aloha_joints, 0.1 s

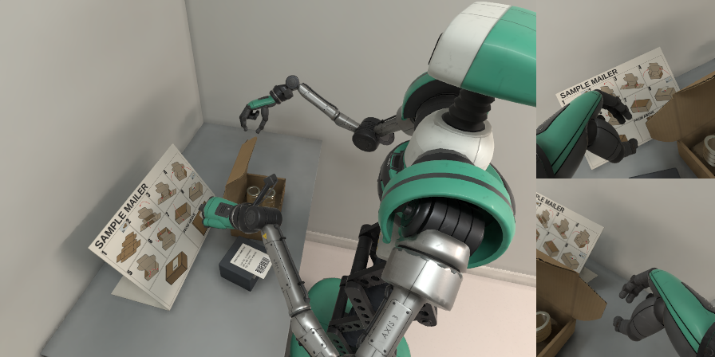R joints 29 22 1 86 56 -74 -17, 580 -233 229, 9 39 -92, 91 35 23, 31, tips 15 24 124, 24 70 125, 6 70 125, -10 40 66, -22 39 59. L joints 13 59 -26 128 25 -54 64, 475 185 234, 29 -30 -91, -96 -10 -28, 32, tips 15 -23 124, 23 -70 125, 7 -70 125, -10 -40 66, -21 -39 60. Torso joints 410. Base. Camera 157 614 878, 28 -67 -69, -92 -40 2
[0.222, 1.024, -0.447, 2.240, 0.439, -0.951, 1.116, 0.33, 0.015, -0.023, 0.124, 0.023, -0.070, 0.125, 0.007, -0.070, 0.125, -0.010, -0.040, 0.066, -0.021, -0.039, 0.060, 0.509, 0.388, 0.021, 1.502, 0.975, -1.290, -0.289, 0.32, 0.015, 0.024, 0.124, 0.024, 0.070, 0.125, 0.006, 0.070, 0.125, -0.010, 0.040, 0.066, -0.022, 0.039, 0.059, 0.410, 0.000, 0.000, 0.000]

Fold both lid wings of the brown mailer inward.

[0.273, 0.991, -0.469, 2.197, 0.478, -0.991, 1.096, 0.33, 0.015, -0.023, 0.124, 0.024, -0.071, 0.125, 0.007, -0.070, 0.125, -0.010, -0.040, 0.065, -0.021, -0.039, 0.060, 0.512, 0.381, 0.020, 1.502, 0.960, -1.278, -0.264, 0.32, 0.015, 0.024, 0.124, 0.024, 0.069, 0.125, 0.006, 0.070, 0.125, -0.010, 0.040, 0.066, -0.022, 0.039, 0.059, 0.410, 0.000, 0.000, 0.000]
